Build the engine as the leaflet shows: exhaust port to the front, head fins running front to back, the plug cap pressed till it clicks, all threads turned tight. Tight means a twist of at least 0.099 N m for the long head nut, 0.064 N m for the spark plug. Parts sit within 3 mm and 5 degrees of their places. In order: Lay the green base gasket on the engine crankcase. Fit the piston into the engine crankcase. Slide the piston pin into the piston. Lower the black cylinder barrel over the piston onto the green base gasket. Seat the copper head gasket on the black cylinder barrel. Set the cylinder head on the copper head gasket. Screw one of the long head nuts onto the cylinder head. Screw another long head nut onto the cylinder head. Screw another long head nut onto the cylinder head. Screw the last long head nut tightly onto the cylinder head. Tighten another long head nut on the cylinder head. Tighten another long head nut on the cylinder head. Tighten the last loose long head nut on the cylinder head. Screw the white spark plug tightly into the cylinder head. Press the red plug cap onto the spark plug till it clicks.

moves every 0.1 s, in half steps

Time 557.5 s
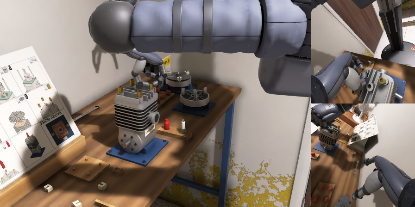C525 R472574560500600500432500427096t515488623i524604625m507606625r490540566l479539559e565521579 L496596484501600500407501462002t520465607i518442609m506455563r490458556l478458551e485536402

hold
hold
hold
hold
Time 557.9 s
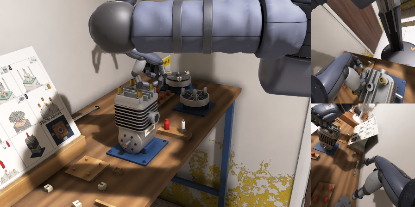C525 R472574560500600500432500427096t515488623i524604625m507606625r490540566l479539559e565521579 L496596484501600500407501463002t519465607i518442609m506455563r490458556l478458551e485536402

hold
hold
hold
hold
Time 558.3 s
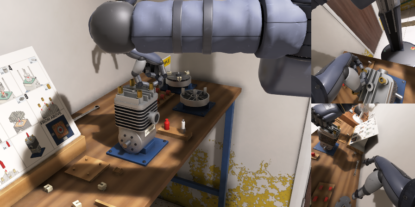C525 R472574560500600500432500427096t515488623i524604625m507606625r490540566l479539559e565521579 L496596483501600500407501463002t519465607i518442609m506455563r490458556l478458551e485536402

hold
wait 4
Lt500484491i504518488r500499500
Lt500493497i502508496
Lt500501500i500499500r500501500
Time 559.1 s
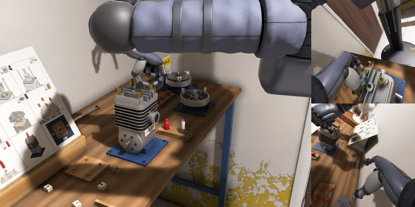C525 R472574560500600500432500427096t515488623i524604625m507606625r490540566l479539559e565521579 L496596483501600500407501463002t519465607i518442609m506455563r490457556l478458551e485536402

Lt500502500i500498500r500501500
Lt500504501i499497500
Lt500504501i499496500
Lt500506500i499492499m500501504r500500503l500501503
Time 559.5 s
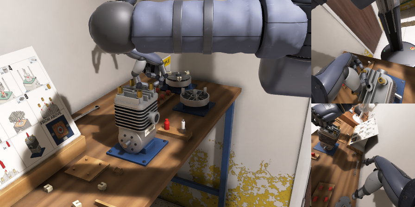C525 R472573560500600500432500427096t515488623i524604625m507606625r490540566l479539559e565521579 L496596483501600500407501463007t518469608i518439609m506455563r490458556l478458551e485536402

Lt499504499i499494499m500502507r500501503
Lt499502499i500497499m500502507r500501507l501502506
Lm500500506l500501504
Lm500499505l500500503
